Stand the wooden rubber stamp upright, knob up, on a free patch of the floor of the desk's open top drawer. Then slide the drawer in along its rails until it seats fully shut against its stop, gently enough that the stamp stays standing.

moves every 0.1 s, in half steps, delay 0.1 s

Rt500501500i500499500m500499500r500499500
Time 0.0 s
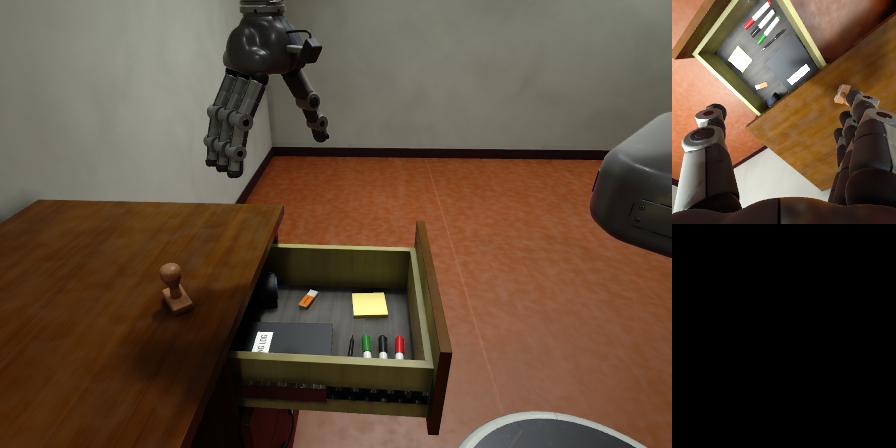C530 R476552402500600500428500431152t500408676i530590678m500590678r470590678e557434374

R496502498t500509500i500491500m500491500r500491500
R490504495t500512500i500488500m500488500r500488500
R481506488t500511499i500489499m500489499r500489499
R475510483t500508499i500490499m500490499r500490499
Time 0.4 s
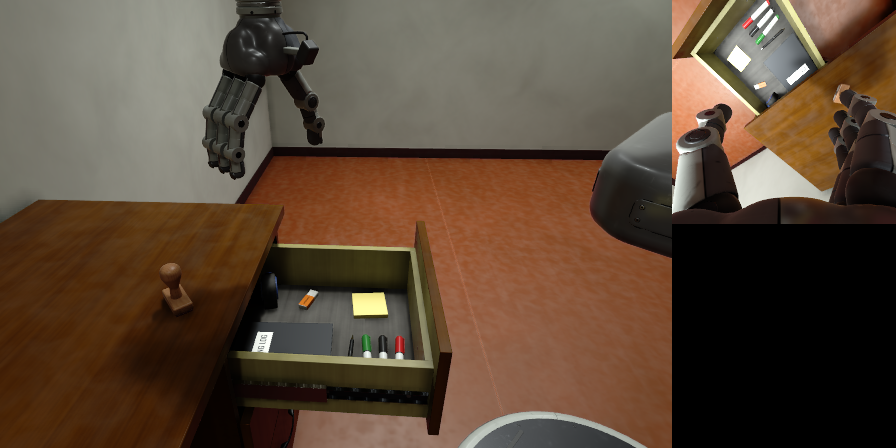C530 R474553401500600500428500431139t500417677i530580679m500580679r470580679e556434374

R470514479t500507500i500489500m500489500r500489500
R463516474t500507500i500488500m500488500r500488500
R457518473t500507500i500488500m500488500r500488500
R454520472t500507500i500488500m500488500r500488500
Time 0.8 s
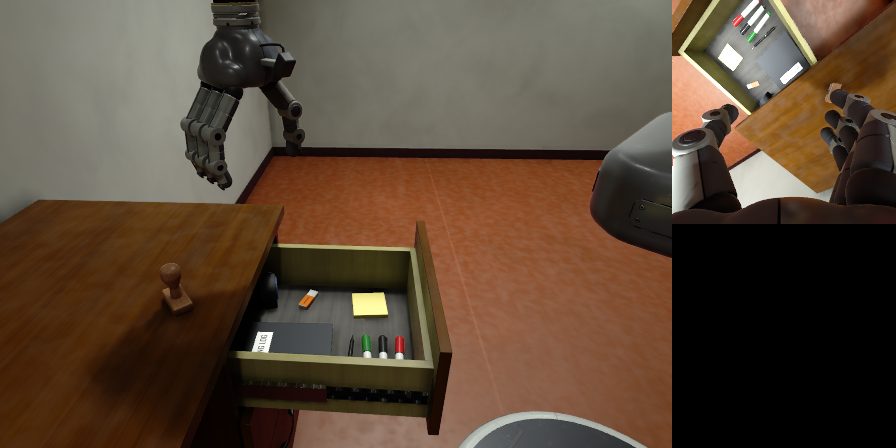C530 R467556396500600500428500431118t500425676i530567678m500567678r470567678e551438373

R453522470t500508499i500488500m500488500r500488500
R455522469t500508499i500488500m500488500r500488500
R456524471t500509499i500495500m500495500r500495500
R456524471t500510500i500495500m500495500r500495500
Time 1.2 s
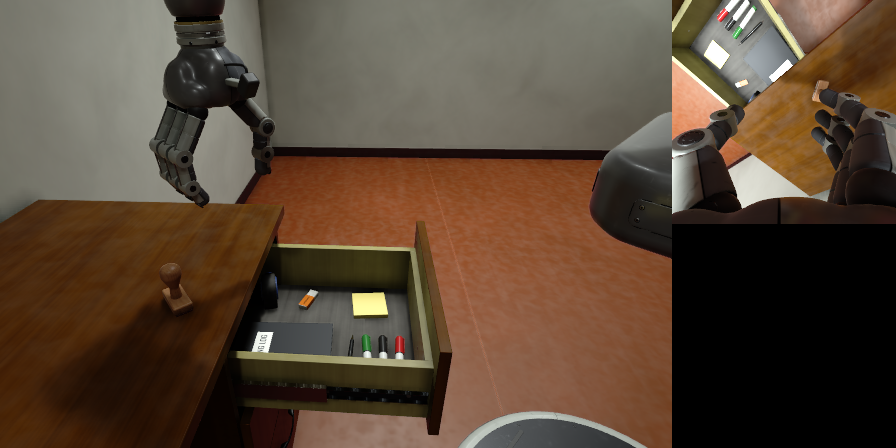C530 R457561389501600500428501431095t500434676i530553678m500553678r470553678e543445371

R457526473t500511500i500496500m500496500r500496500
R457528473t500512500
R457530473t500502500i500498500m500498500r500498500
R458530474t500509500i500494500m500494500r500494500
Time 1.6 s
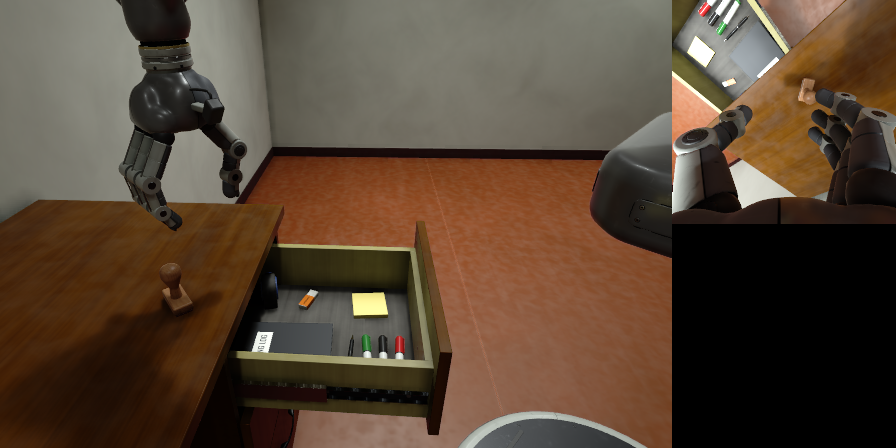C530 R447567383501600500428501431080t500446676i530549678m500549678r470549678e535454369

R464532476t500501500i500499500m500499500r500499500
R467532478t500509500i500496500m500496500r500496500
R472530482t500501500i500502500m500502500r500502500
R478526488t500501500
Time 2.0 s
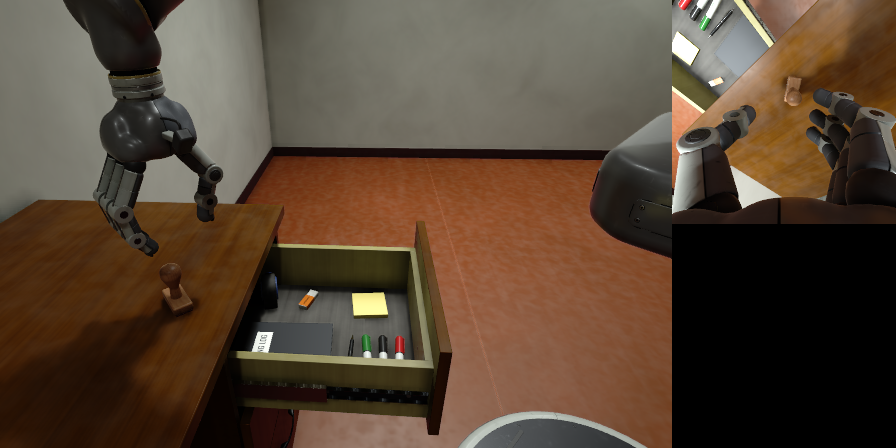C530 R439574378501600500428501431072t500450676i530546678m500546678r470546678e529463367

R488520491
R491512494
R495506496
hold
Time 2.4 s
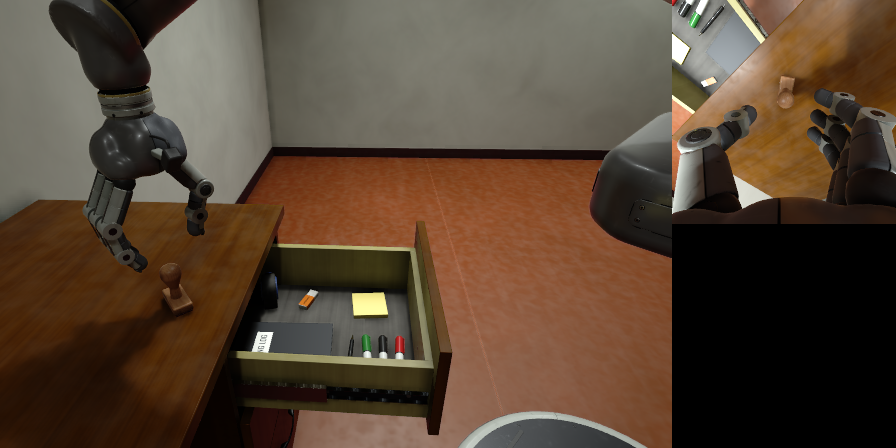C530 R436578376500600500428500431074t500450676i530547678m500547678r470547678e526469366

hold
hold
R500516500t500505500i500495500m500495500r500495500
R498534501t500512500i500488500m500488500r500488500
R498550501t500512500i500488500m500488500r500488500
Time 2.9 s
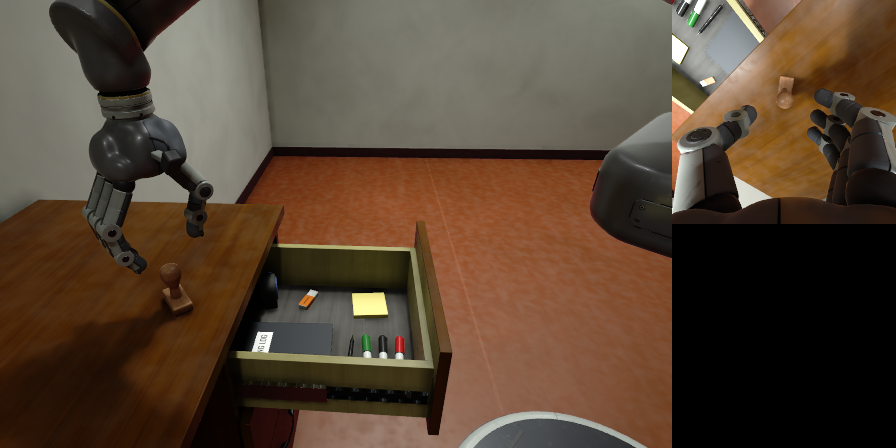C530 R436579376500600500428500431073t500451676i530547678m500547678r470547678e525469366

R500554500t500512500i500488500m500488500r500488500
R502546499t500512500i500488500m500488500r500488500
R500532500t500512500i500488500m500488500r500488500
R500516500t500512500i500488500m500488500r500488500
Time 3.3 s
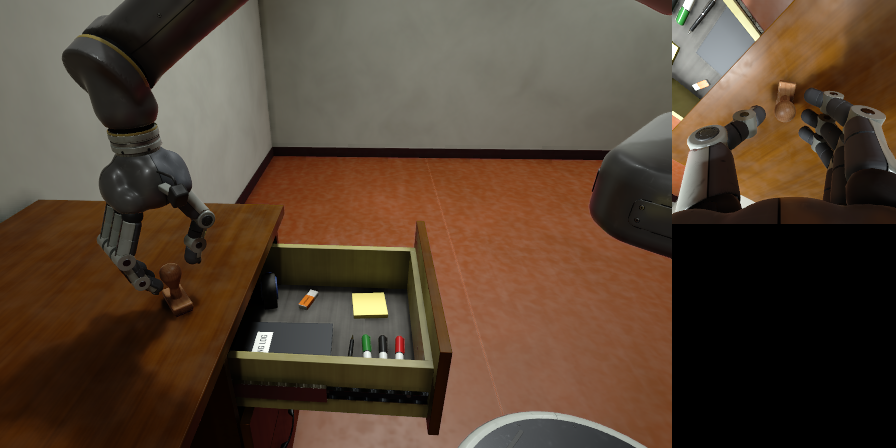C530 R436591376500600500428500431041t500466676i530531678m500531678r470531678e522476367

Rt500502500i500499500m500499500r500499500
Rt500504499i500498499m500498499r500498499
Rt500507498i500497499m500496499r500497499
Rt500512496i500493498m500493498r500493498
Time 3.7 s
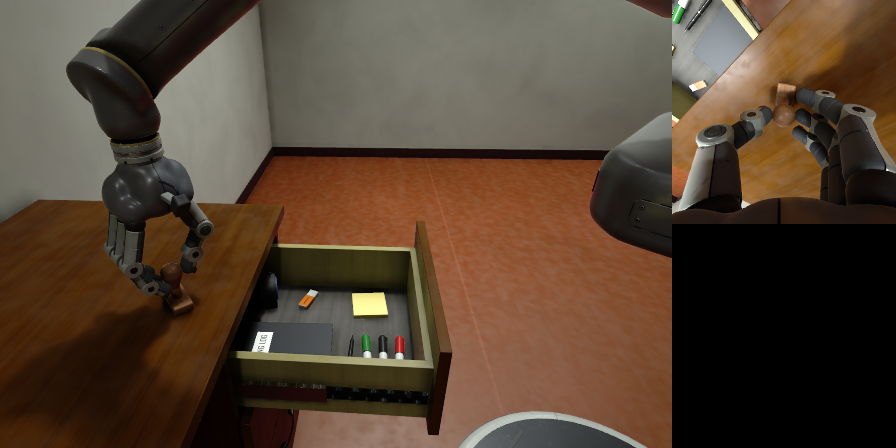C530 R436592376500600500428500431030t500472676i530525678m500526678r470525678e522476367

hold
Rm500491498
Rt500507498
R501496502i500499500m500489497r500499500
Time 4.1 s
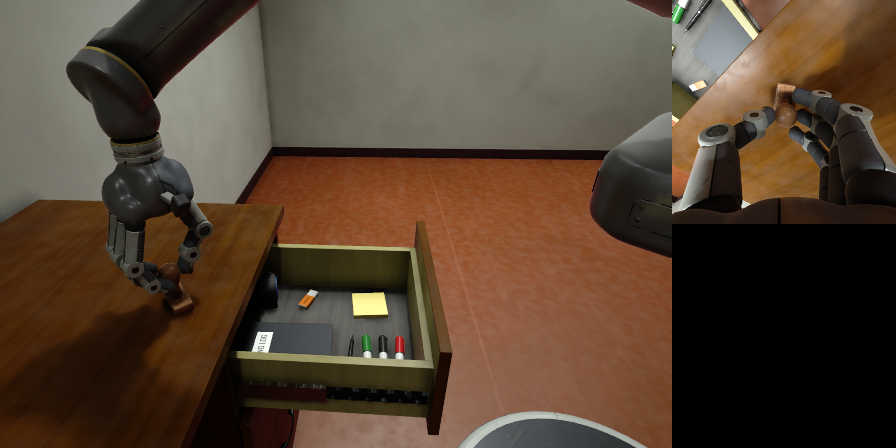C530 R436592376500600500428500431026t500477674i530518676m500527679r470518676e522476367

R502482503500504500500
R506464506500510500500
R524452520500516500500
R544450536500520500500e531438504
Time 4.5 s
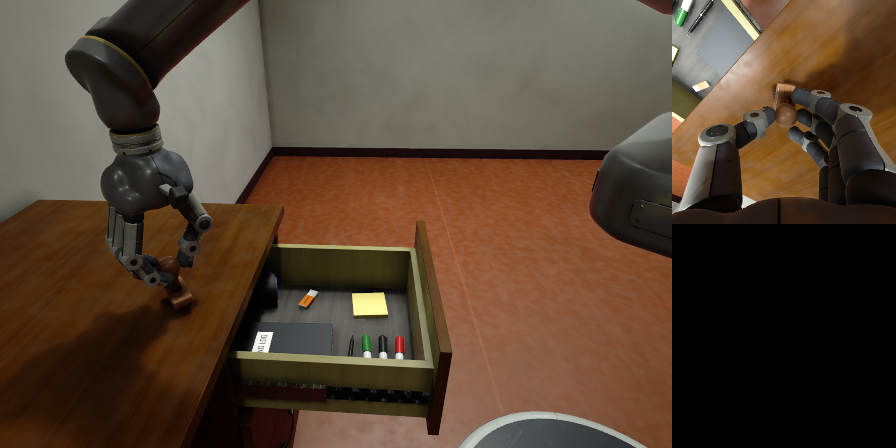C530 R437587377500600500425500434026t500477675i530518676m500527679r470518676e525470367

R563464555500524500500
R575484564499526498500
R579496571499526498500
R579500571499526498500
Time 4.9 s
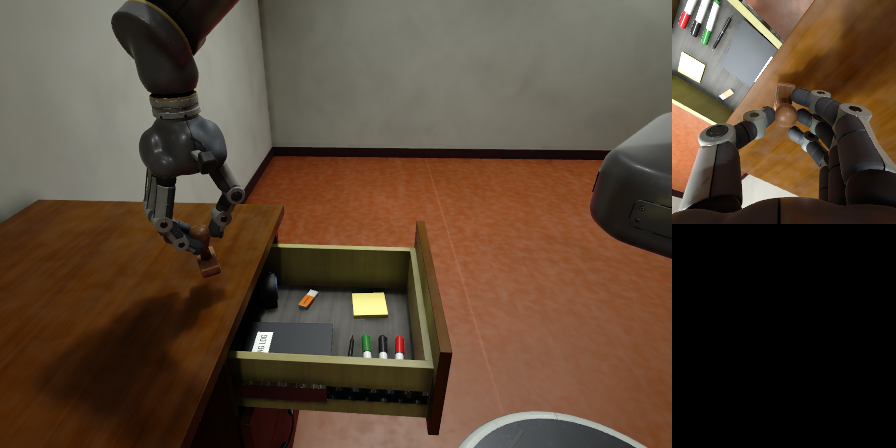C530 R449581387500600500415500447026t500477675i530518676m500526679r470518676e531460370

R580500568500528500500
R580500568500528500500
R579500571501526497500
R579502571501526497500
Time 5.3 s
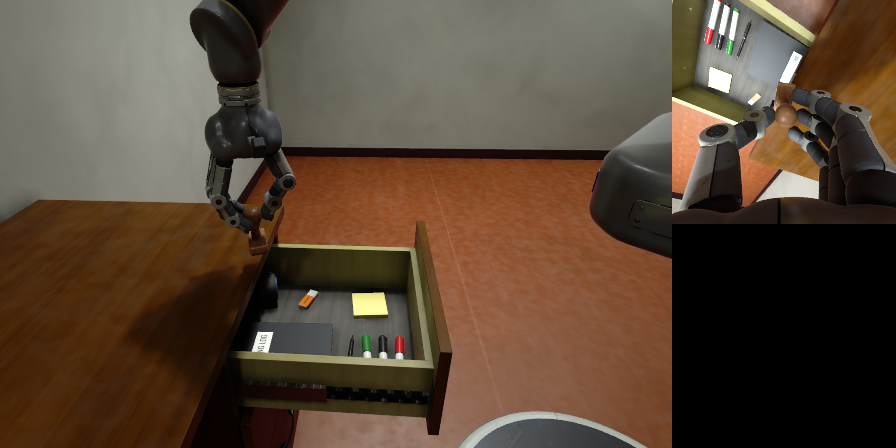C530 R466581402499600500406499466026t500477675i530518676m500526679r470518676e540450376

R577512567499526498500i500499500m500488496r500499500
R576524566500526500500e516490525
R569546561502522499500e504506526
R558564551502516499500e495522534
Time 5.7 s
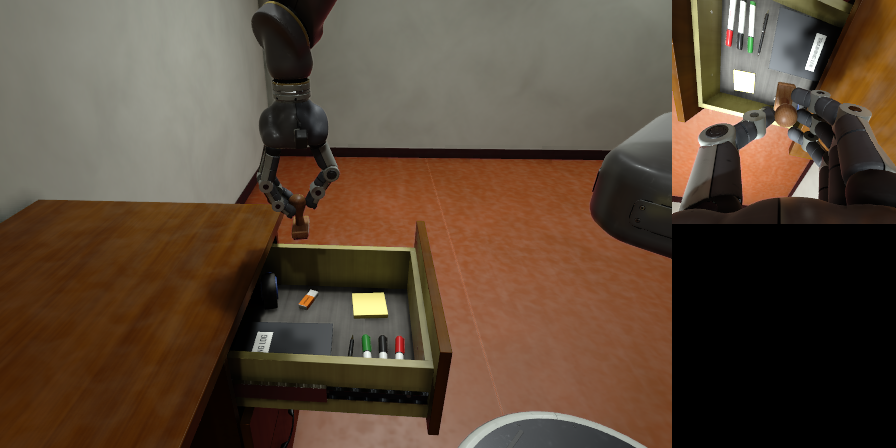C530 R485585419500600500401500488026t500477675i530517676m500526678r470517676e545447384

R546582540499508498500e485536540
R532592529
R519600516
R509602506
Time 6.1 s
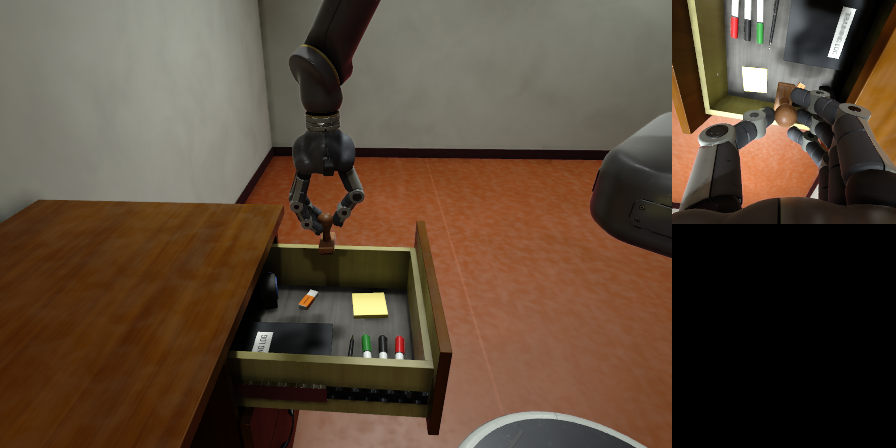C530 R494601427500600499400500493026t500477675i530517676m500526678r470517676e542454391

R503604501
R499602498
R499594498
R500580500
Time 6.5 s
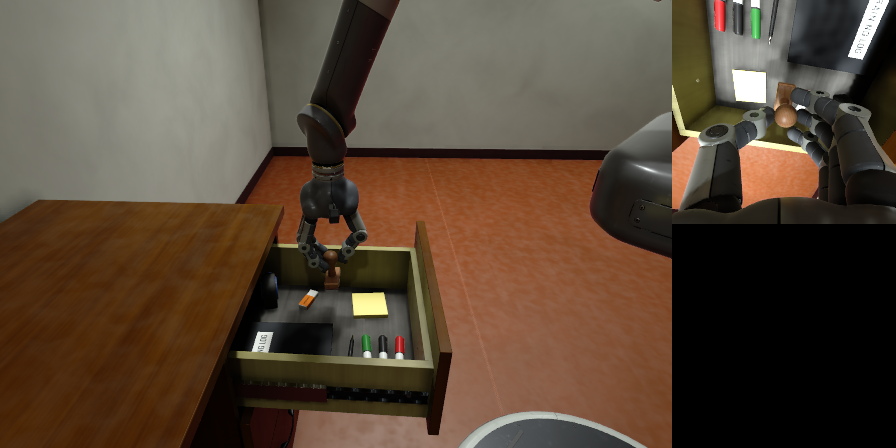C530 R495624428501600499400501493026t500477675i530517676m500526678r470517676e535470398

R500556500
R500536500
R500516500
R500504500
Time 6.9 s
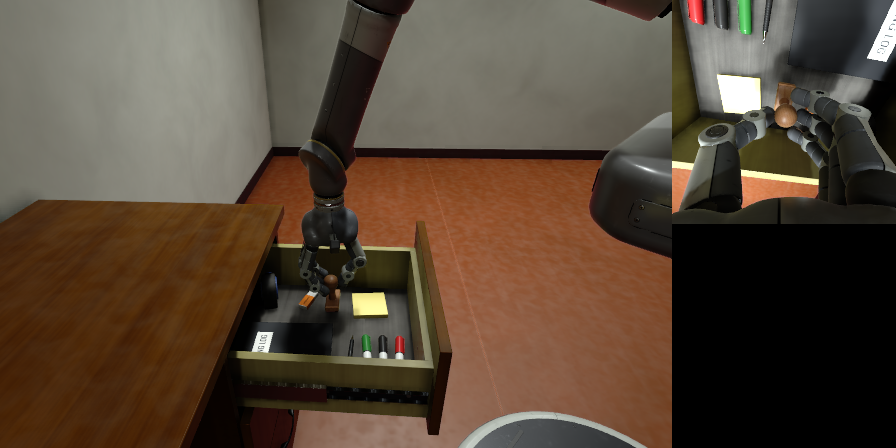C530 R495638428501600499400501493026t500477675i530517676m500526678r470517676e531481401

hold
hold
hold
R500504500
R500508500
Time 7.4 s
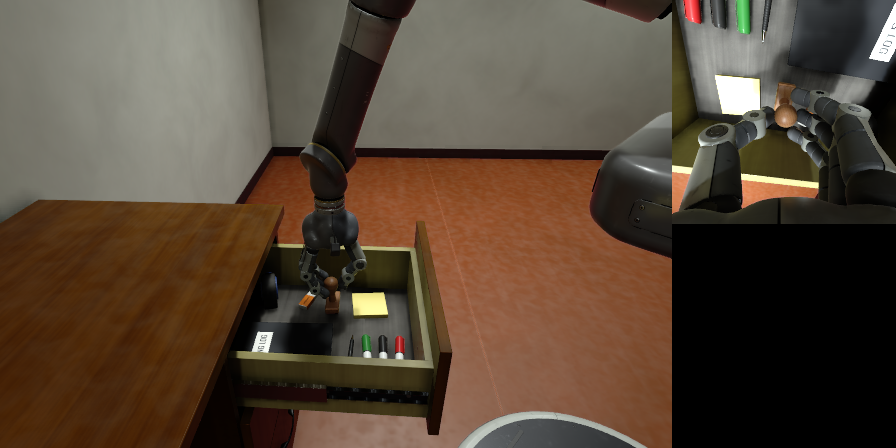C530 R495638428500600500400500493026t500477675i530517676m500526678r470517676e531481401

R500510500
R500510500
R500512500
R500512500
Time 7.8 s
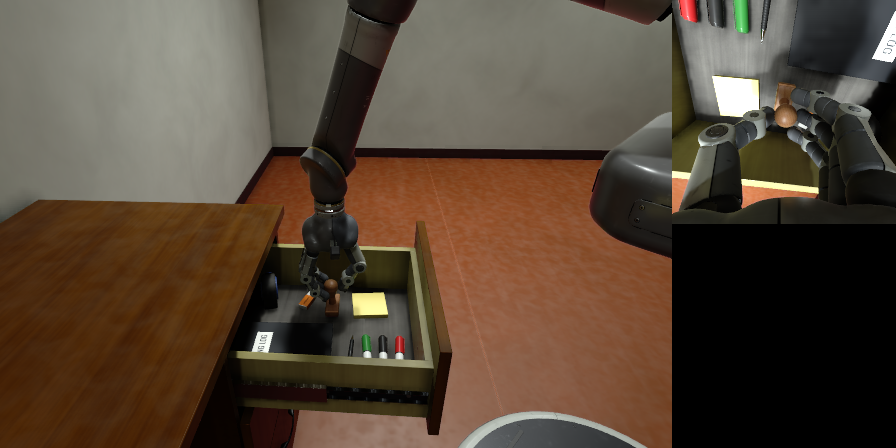C530 R495640428500600500400500493026t500477675i530517676m500526678r470517676e531483401

R502510499t500506499m500487496
R500500500
hold
hold
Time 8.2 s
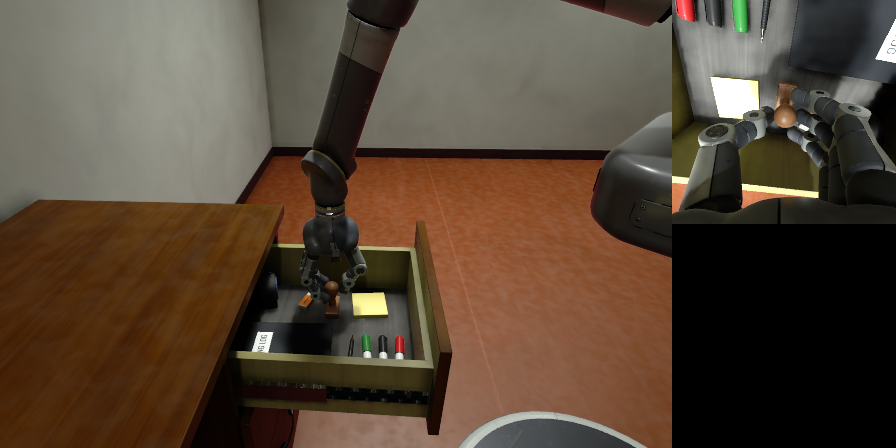C530 R495641428500600500400500493026t500476675i530517676m500525678r470517676e531484401

hold
R502500499
hold
Rt500506498m500491498
R500502500t500502499m500497499
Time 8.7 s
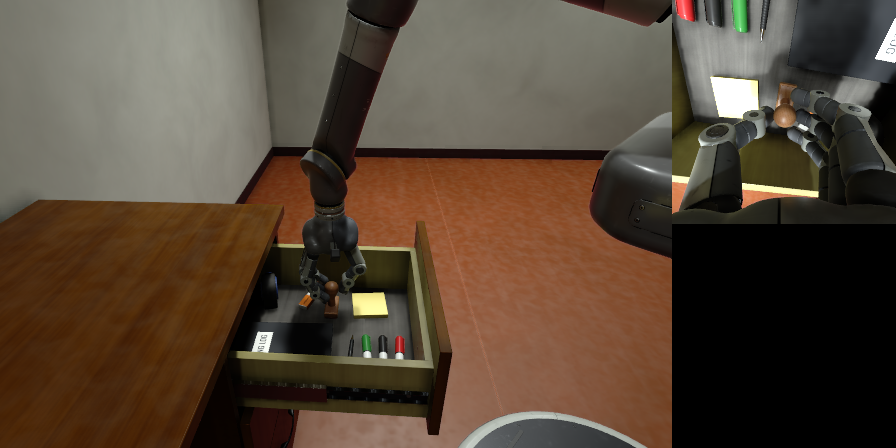C530 R495641428500600500400500493026t500475676i530517676m500525678r470517676e531484401

Rt500499500i500501500m500501500r500501500
Rt500498500i500502500m500502500r500502500
R500502500t500496500i500504500m500503500r500504500
R500502500t500495500i500505500m500504500r500505500
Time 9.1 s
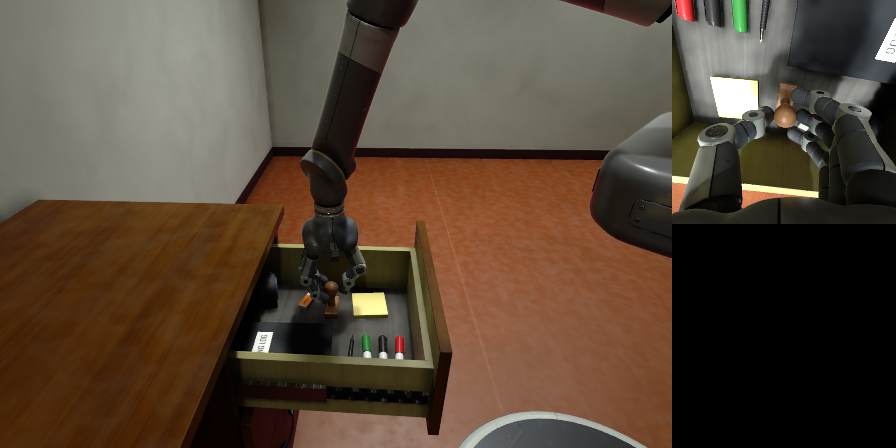C530 R495642428500600500400500493029t500474676i530517676m500527678r470517676e530484401

R500498500t500488500i500515501m500511500r500515501
R500480500t500483500i500521502m500517500r500521502
R500460500i500519501m500512500r500519501
R503434501i500512501r500512501
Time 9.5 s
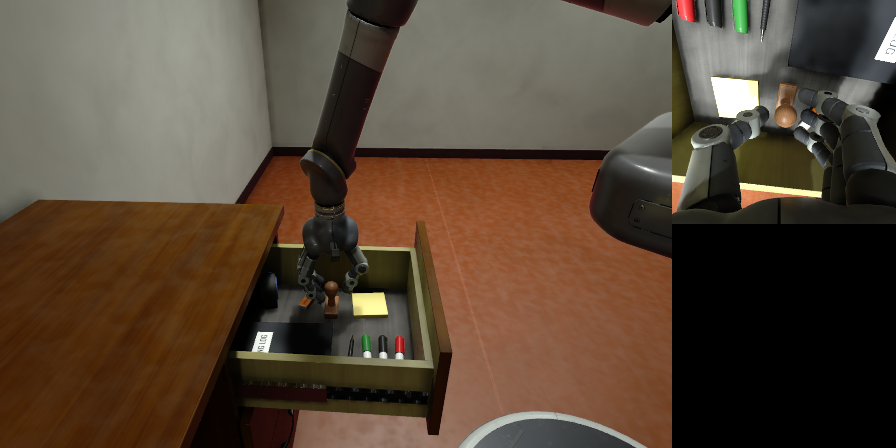C530 R495639428500600500400500493054t500462676i530534678m500540678r470534678e531481401

R507416500501502502500i500506500r500506500
R526410500501502506500
R547414499499502510500
R564422500498502515500t500499500
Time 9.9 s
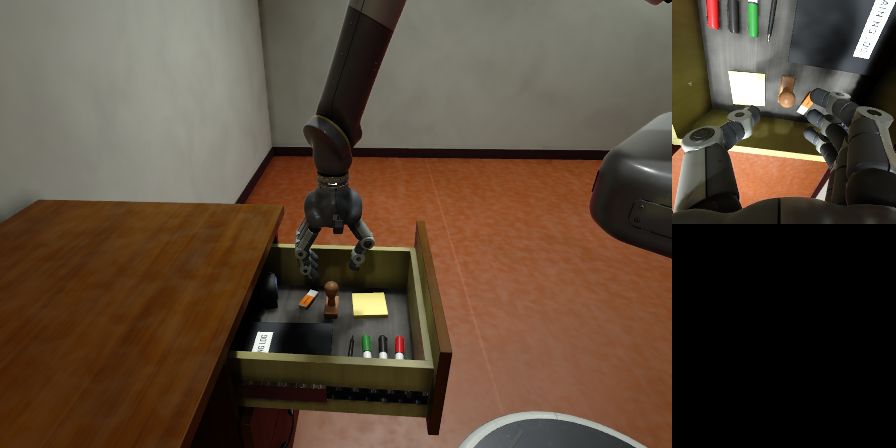C530 R499621427497600501400497494064t500456676i530543678m500543678r470543678e541462400

R574432501499502517500
R578448501499504517500
R575464500498504515500
R574476501498502513500
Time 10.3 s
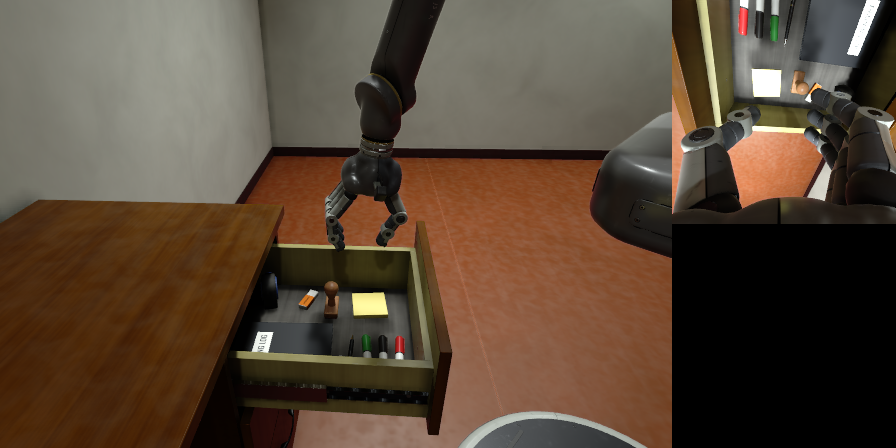C530 R513608428485599501401485496064t500455676i530543678m500543678r470543678e557450407

R569484502498502513500
R568488500498502513500
R568492500498502513500
R567496501500502512500
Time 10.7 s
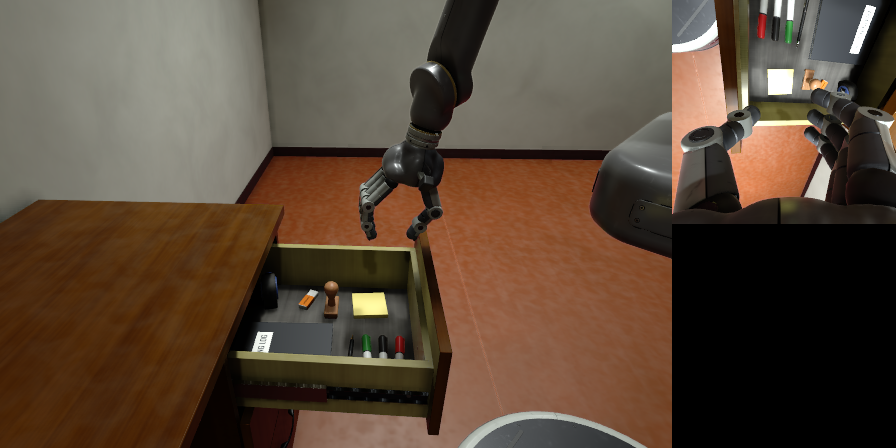C530 R528604428475597501403475497064t500455676i530543678m500543678r470543678e577444417

R567500501500502512500
R568500500498502513500
R573502499500502514500e611516535
R577502499500502514500e612516525
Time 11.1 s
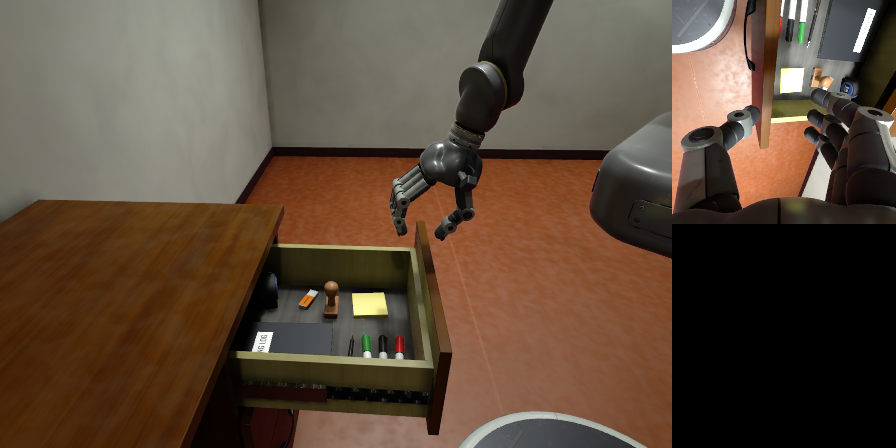C530 R545603428465594501406465499064t500455676i530543678m500543678r470543678e605446428

R577516495499504517500e618534530
R576538490498504520500e628566543
R559558485499504524500e616594550
R531574481500504526500e583616554
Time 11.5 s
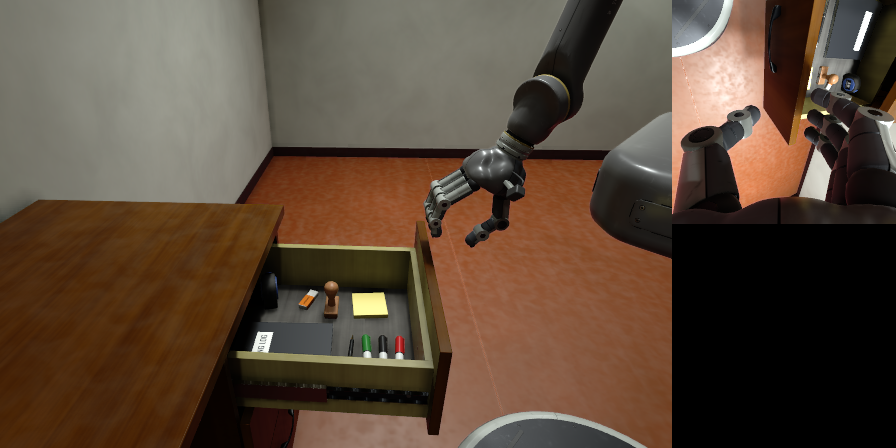C530 R559607427454589502411454501064t500455676i530543678m500543678r470543678e625453434

R509582476500504526500e553628554
R499584475501504525500e529632550
R497580476501506525500e514628541
R497562480500504519500e512602523
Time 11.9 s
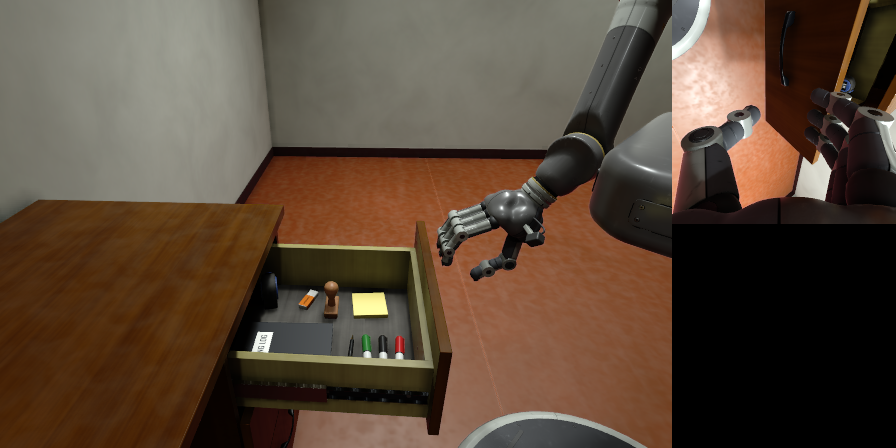C530 R562624422437578504422437503064t500455676i530543678m500543678r470543678e639481445

R499540487500502512500e521568508
R501520494e513534502
Re503508501
R499500503500500500500
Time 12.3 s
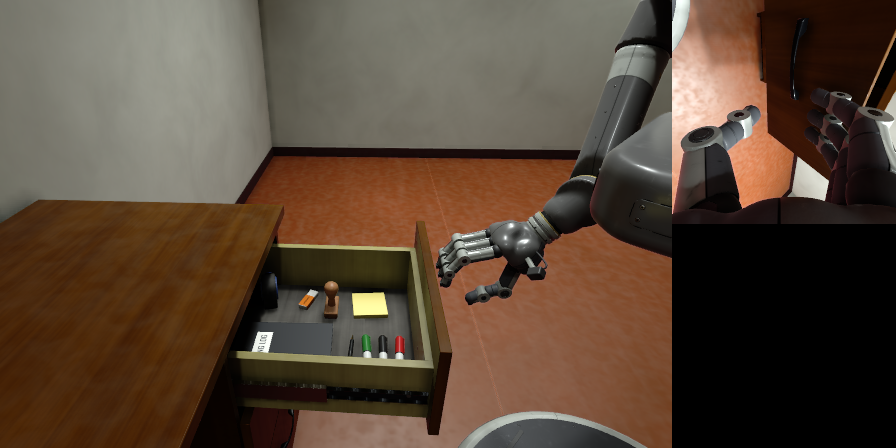C530 R562634419429571505430429505064t500455676i530543678m500543678r470543678e642497448

hold
hold
R488500500
R475500501
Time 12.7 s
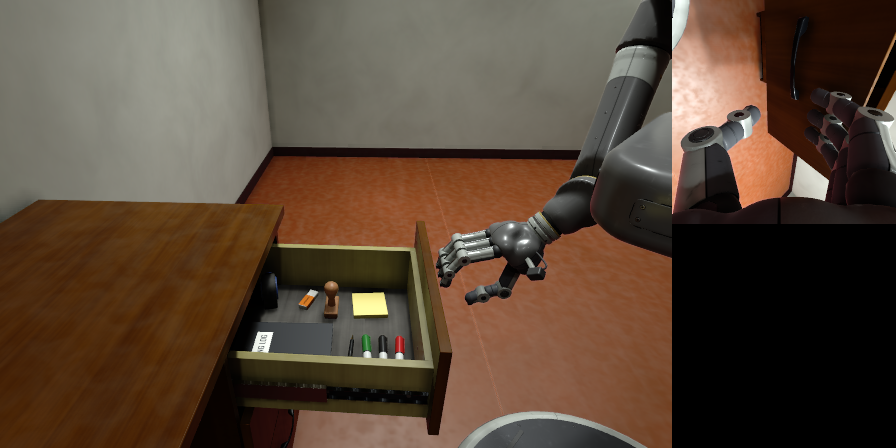C530 R561634419429571505430429505064t500455676i530543678m500543678r470543678e642498448

R469500503
R466500502
R457500503
R443500503
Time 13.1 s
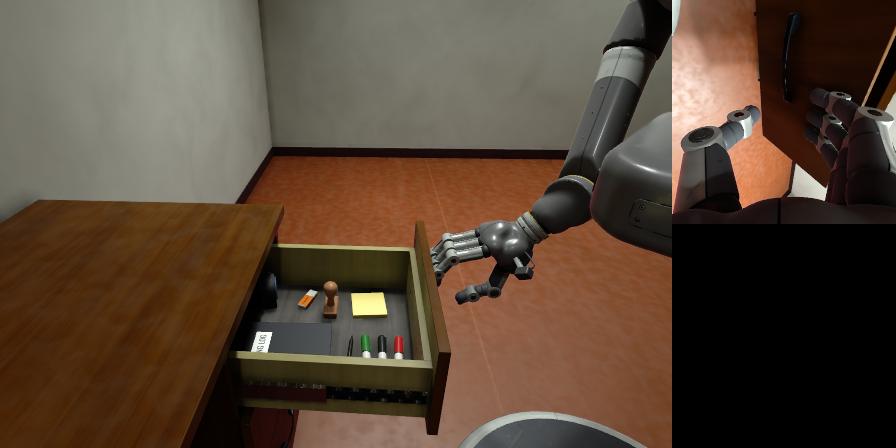C530 R556634420429571505430429505063t500455676i530542678m500542678r470542678e638498450

R429500504i500502501
R420500505m500502500r500502501
R414500506m500503500
R414500506i500503501
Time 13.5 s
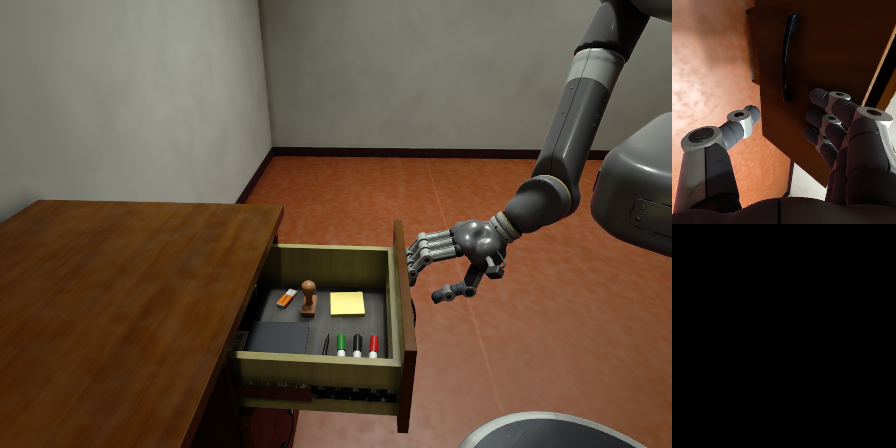C530 R542634420429570505430429505063t500455676i530542678m500541678r470542678e626500452

R414498506
R414498506r500502500
R412498506i500503500r500503500
R413500505m500503501
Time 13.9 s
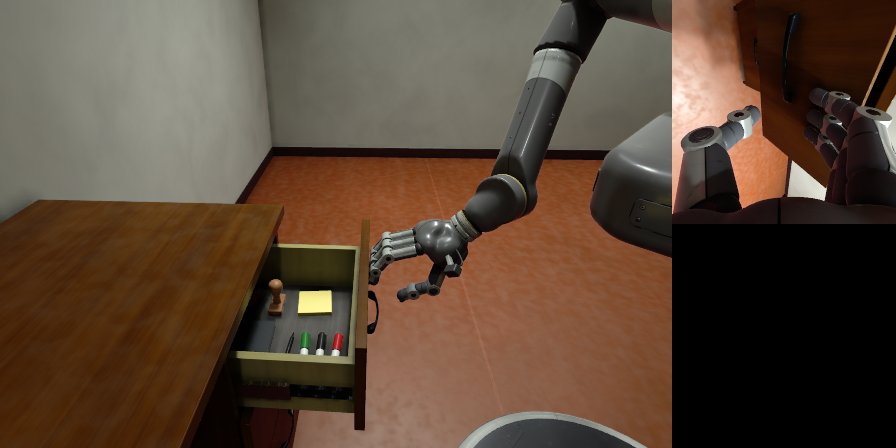C530 R524634422429571505430429505064t500455676i530542678m500542678r470542678e610500453

R414500506
R414498506i500503500
R414498506
R414498506i500503500
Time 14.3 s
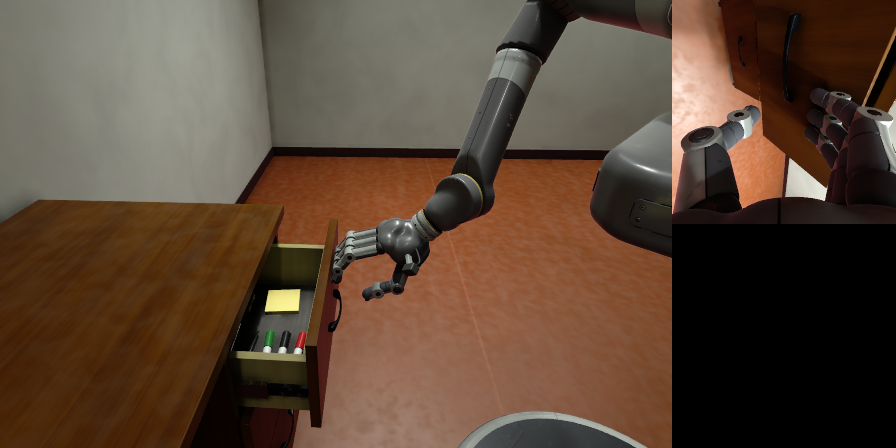C530 R506634423429571505430429505064t500455676i530543678m500543678r470543678e595501452

R419498506
R423498505
R435500505
R448500504
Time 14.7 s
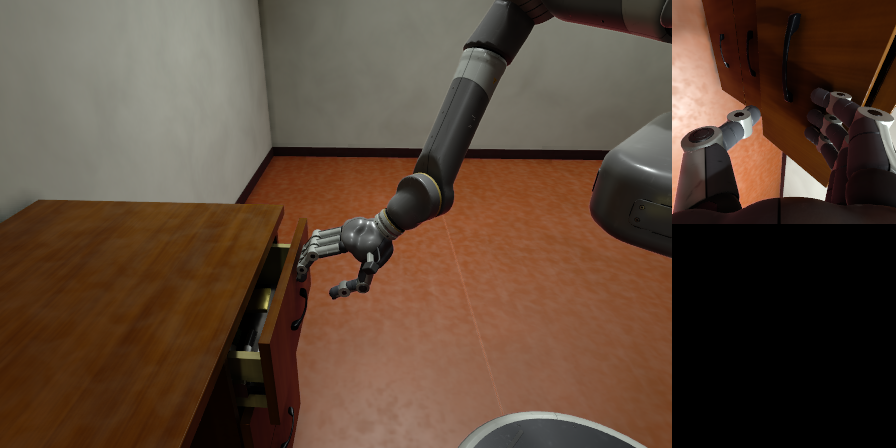C530 R486634424429571505430429505065t500455676i530544678m500543678r470543678e579501447

R463500502r500501500
R475498501i500501500r500500501
R487498501m500501500r500499500
hold
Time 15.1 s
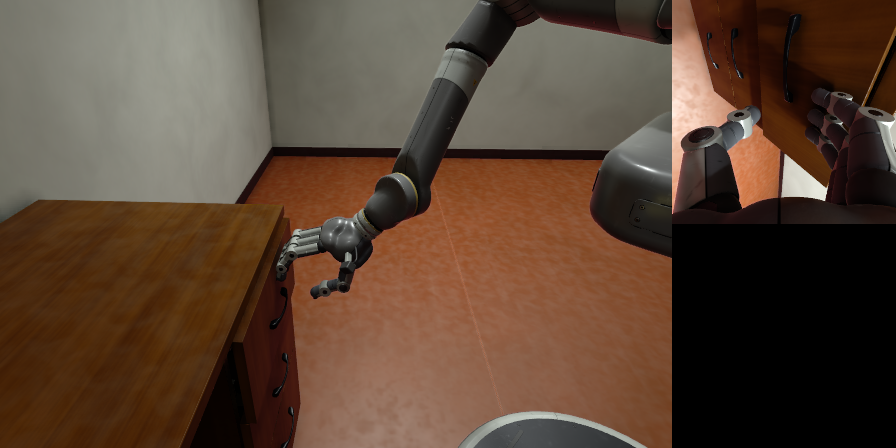C530 R480634425429571505430429505065t500455676i530544678m500544678r470544678e575501446

Ri500499500
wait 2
R496500500m500500499
R491500501
R488500500
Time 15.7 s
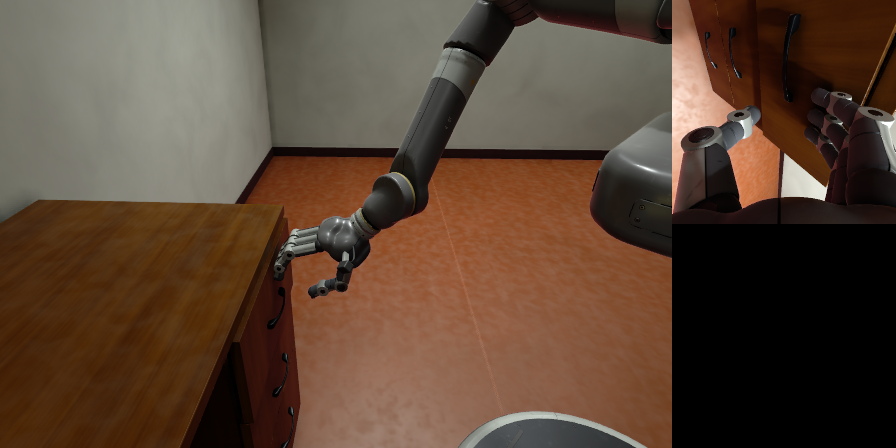C530 R478634425429571505430429505064t500455676i530543678m500543678r470543678e574501445

R488502500
R488502500m500500501
R489500502
R487498501m500500501
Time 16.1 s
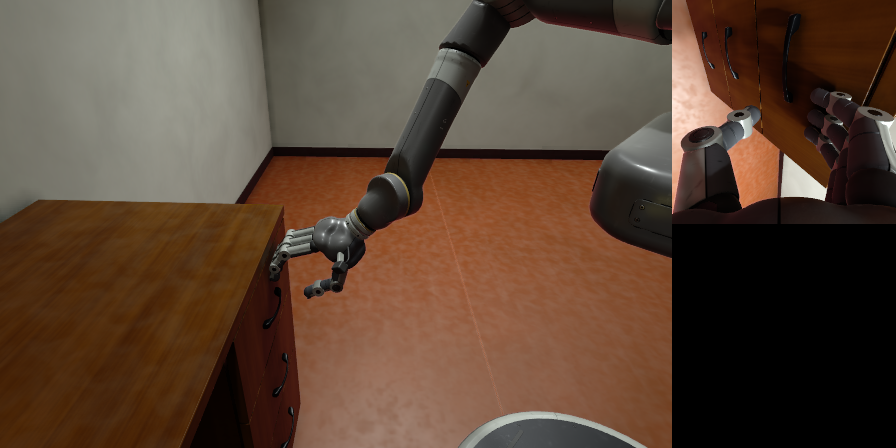C530 R476634425429571505430429505064t500455676i530542678m500542678r470542678e572502445

R485500502
R500502500
R503502501i500504501m500505501r500505501
Ri500504501
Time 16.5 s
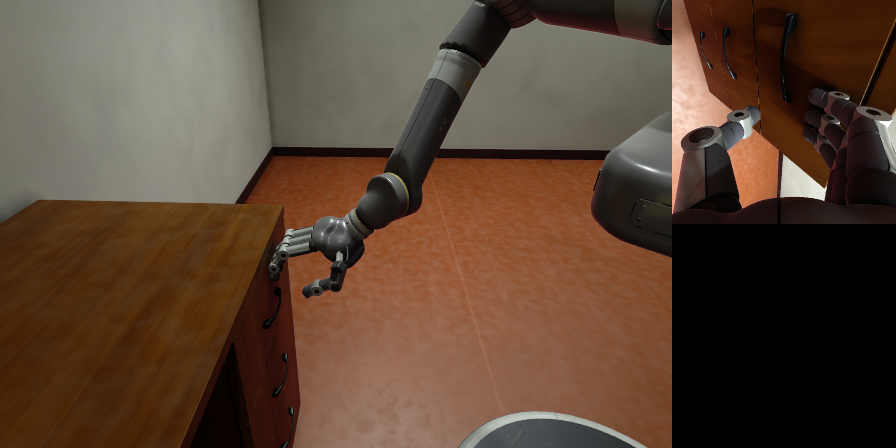C530 R476634425429570505430429505062t500455676i530541678m500540678r470541678e573502445

Rm500504500
hold
hold
R510496501
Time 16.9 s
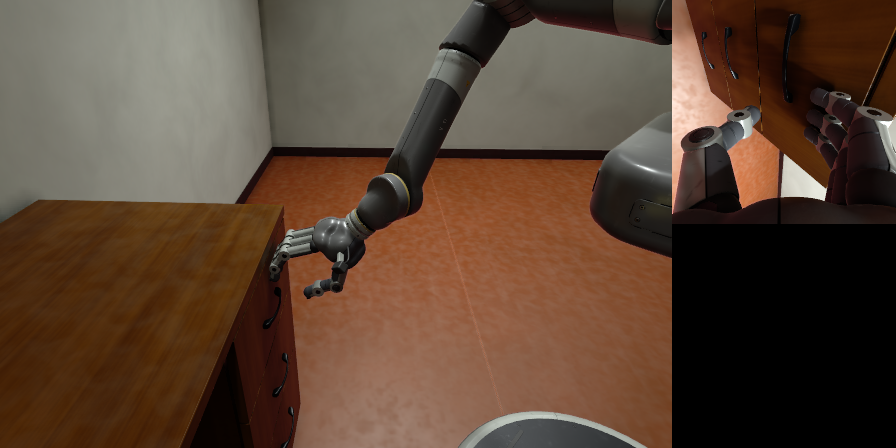C530 R476634425429571505430429505064t500455676i530542678m500542678r470542678e573502445

R526492500i500503500m500503500r500503500
R547488496i500501500m500501500r500501500
R561484495i500499500m500499500r500499500
R563484496m500498500
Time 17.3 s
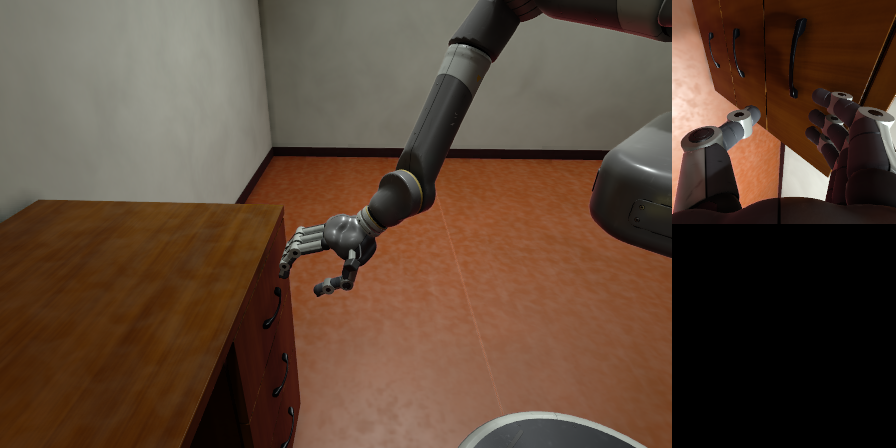C530 R484632424429571505430429505066t500455676i530545678m500545678r470545678e576499446

R559486496
R545490496
R527494498
R512496500
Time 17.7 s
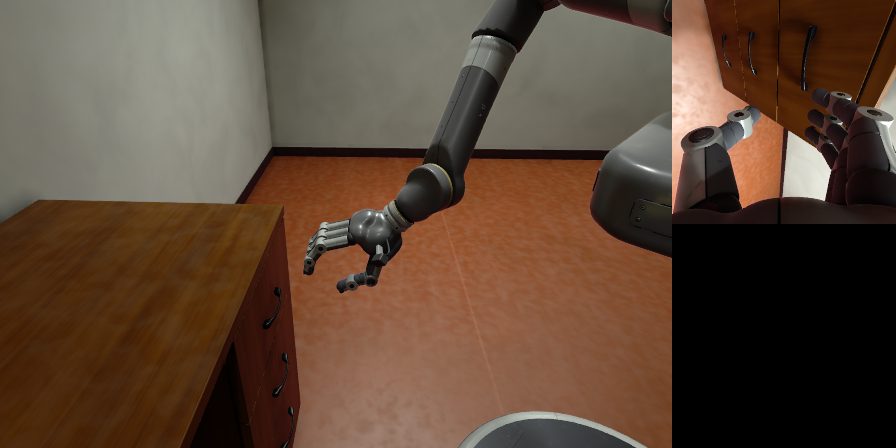C530 R495629424429571505430429505065t500455676i530544678m500543678r470544678e585496449

hold
R500500500
hold
hold
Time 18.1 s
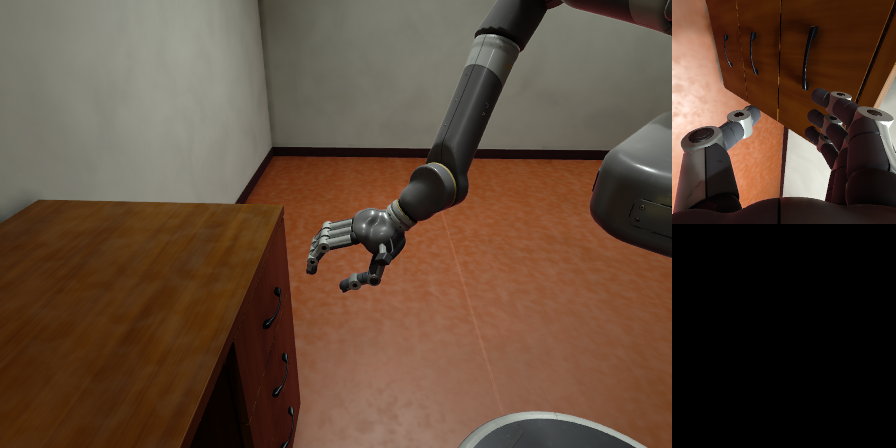C530 R496629424429571505430429505065t500455676i530544678m500543678r470544678e587495449

hold
hold
hold
hold
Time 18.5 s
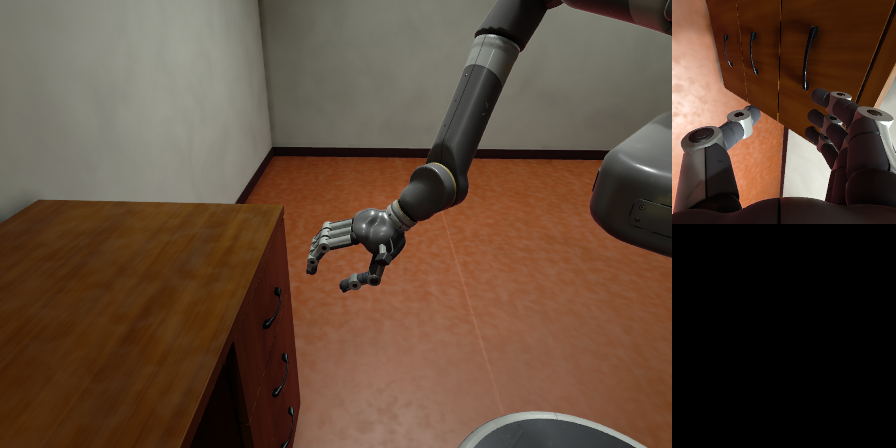C530 R496629424429571505430429505065t500455676i530544678m500543678r470544678e587495449

hold
hold
hold
hold
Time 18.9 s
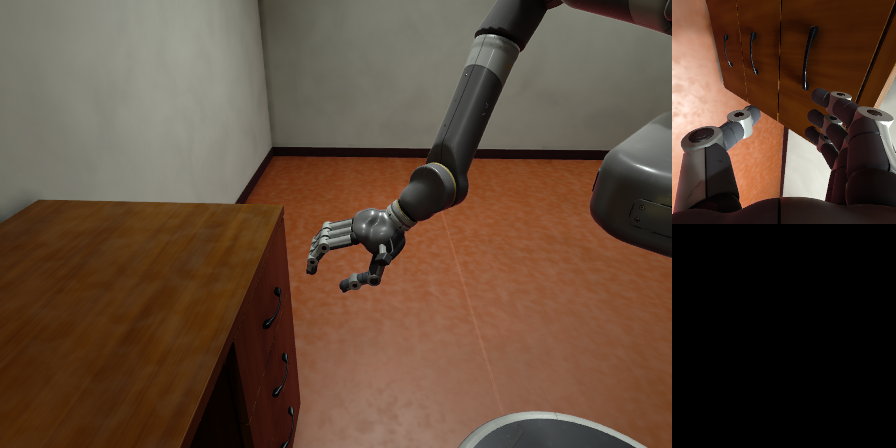C530 R496629424429571505430429505065t500455676i530544678m500543678r470544678e587495449

done
